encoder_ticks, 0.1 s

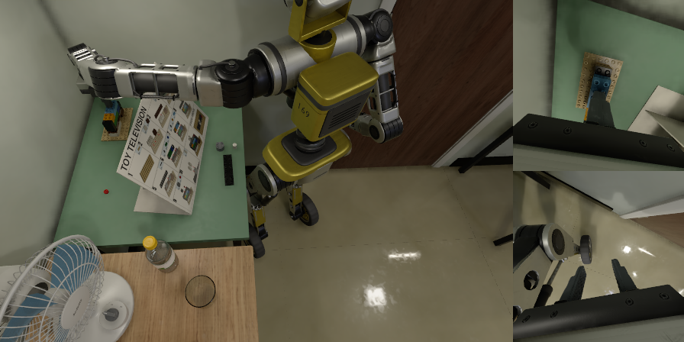R joints -44 0 9 101 8 -58 -21, 84 -272 576, 0 0 -100, 18 -98 0, 48. L joints 86 58 -112 54 -76 69 -33, 490 508 860, 0 -1 -100, -45 -89 0, 0. Torso joints 430. Base. Camera -423 468 1677, 42 -30 -86, -52 -85 4
1549,2046,2155,3195,2134,1391,1803,48,3032,2707,776,2667,1182,2833,1678,0,430,0,0,2048

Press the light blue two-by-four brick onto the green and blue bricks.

1550,2044,2154,3197,2130,1387,1806,48,3006,2690,778,2639,1193,2818,1664,0,430,0,0,2048
